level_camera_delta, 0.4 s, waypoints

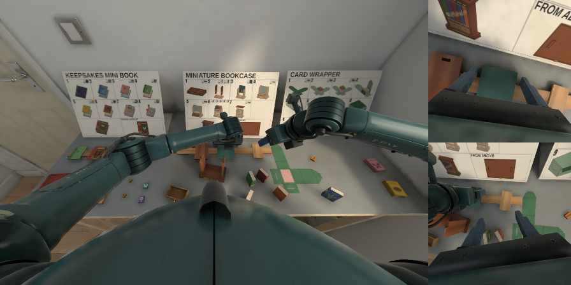R 198 374 324, -13 89 44, 96 0 29, 66. L 55 514 426, -1 90 43, 100 1 1, 93. Base. Head 0 50. Camera 539, 0 76 65, 100 0 0

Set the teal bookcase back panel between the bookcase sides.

L500506499500500500500 B500500500
